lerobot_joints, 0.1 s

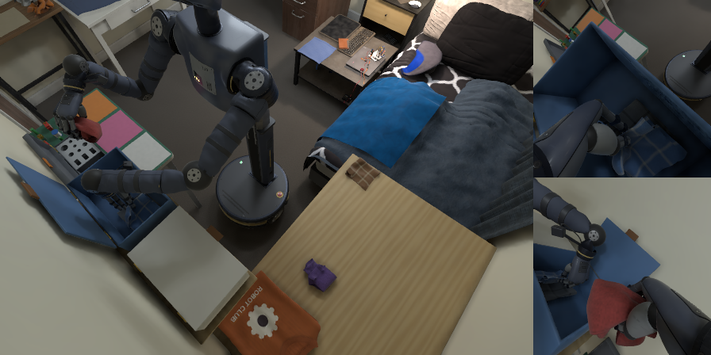R joints 30 19 4 122 46 -93 -8, 542 -199 504, 32 20 -93, 78 50 38, 18, tips 14 32 125, 21 65 125, 4 64 125, -13 59 122, -28 61 110. L joints 71 8 -71 59 72 -87 -48, 594 40 326, 4 47 -88, 7 88 47, 0, tips 14 -38 125, 23 -51 126, 5 -52 127, -12 -44 120, -27 -49 109. Torso joints 940. Base. Camera 505 690 1310, -30 -32 -90, -68 73 -3
{"right_j1.pos": 30.3, "right_j2.pos": 19.3, "right_j3.pos": 3.5, "right_j4.pos": 122.3, "right_j5.pos": 46.1, "right_j6.pos": -92.9, "right_j7.pos": -8.5, "right_grip.pos": 18, "right_thumb_x.pos": 14.4, "right_thumb_y.pos": 31.7, "right_thumb_z.pos": 124.8, "right_index_x.pos": 21.3, "right_index_y.pos": 65.0, "right_index_z.pos": 125.2, "right_middle_x.pos": 4.4, "right_middle_y.pos": 63.6, "right_middle_z.pos": 125.0, "right_ring_x.pos": -12.6, "right_ring_y.pos": 59.1, "right_ring_z.pos": 121.6, "right_little_x.pos": -28.0, "right_little_y.pos": 61.2, "right_little_z.pos": 109.7, "left_j1.pos": 70.9, "left_j2.pos": 8.3, "left_j3.pos": -71.2, "left_j4.pos": 59.1, "left_j5.pos": 72.2, "left_j6.pos": -87.0, "left_j7.pos": -47.6, "left_grip.pos": 0, "left_thumb_x.pos": 14.1, "left_thumb_y.pos": -37.9, "left_thumb_z.pos": 125.5, "left_index_x.pos": 22.7, "left_index_y.pos": -50.9, "left_index_z.pos": 125.9, "left_middle_x.pos": 4.7, "left_middle_y.pos": -52.2, "left_middle_z.pos": 126.7, "left_ring_x.pos": -11.9, "left_ring_y.pos": -44.1, "left_ring_z.pos": 120.4, "left_little_x.pos": -27.3, "left_little_y.pos": -48.8, "left_little_z.pos": 109.5, "t1.pos": 939.9, "forward.pos": 0.0, "left.pos": 0.0, "turn_left.pos": 0.0}

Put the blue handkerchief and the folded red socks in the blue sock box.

{"right_j1.pos": 30.3, "right_j2.pos": 19.3, "right_j3.pos": 3.5, "right_j4.pos": 122.3, "right_j5.pos": 46.1, "right_j6.pos": -92.9, "right_j7.pos": -8.5, "right_grip.pos": 16, "right_thumb_x.pos": 14.7, "right_thumb_y.pos": 33.2, "right_thumb_z.pos": 124.5, "right_index_x.pos": 21.2, "right_index_y.pos": 63.6, "right_index_z.pos": 125.0, "right_middle_x.pos": 4.4, "right_middle_y.pos": 62.4, "right_middle_z.pos": 124.4, "right_ring_x.pos": -12.6, "right_ring_y.pos": 59.1, "right_ring_z.pos": 121.5, "right_little_x.pos": -27.9, "right_little_y.pos": 61.1, "right_little_z.pos": 109.7, "left_j1.pos": 70.3, "left_j2.pos": 7.4, "left_j3.pos": -71.2, "left_j4.pos": 58.0, "left_j5.pos": 71.6, "left_j6.pos": -86.0, "left_j7.pos": -46.4, "left_grip.pos": 0, "left_thumb_x.pos": 19.9, "left_thumb_y.pos": -75.8, "left_thumb_z.pos": 105.6, "left_index_x.pos": 18.7, "left_index_y.pos": -30.4, "left_index_z.pos": 116.0, "left_middle_x.pos": 5.0, "left_middle_y.pos": -40.0, "left_middle_z.pos": 120.3, "left_ring_x.pos": -11.6, "left_ring_y.pos": -43.1, "left_ring_z.pos": 119.9, "left_little_x.pos": -28.0, "left_little_y.pos": -49.6, "left_little_z.pos": 109.4, "t1.pos": 939.9, "forward.pos": 0.1, "left.pos": 0.0, "turn_left.pos": 0.0}
